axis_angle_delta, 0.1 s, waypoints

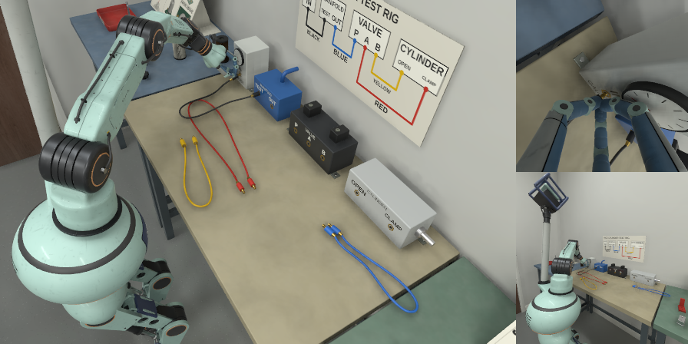R 566 497 61, 66 -9 -75, 37 -83 42, 0, tips 0 -9 145, 2 3 141, -9 3 145. Base. Camera 62 -747 924, 31 61 -73, 90 -43 2

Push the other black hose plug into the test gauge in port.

position: 0.2 -0.1 -0.2; rotation: 0.86 -0.27 0.43 0.4; gripper: 0.0; thumb: 0.0 0.6 -0.3; index: -0.2 -0.2 -0.2; middle: 1.1 -0.4 -0.5
base: 0.0 0.0 0.0
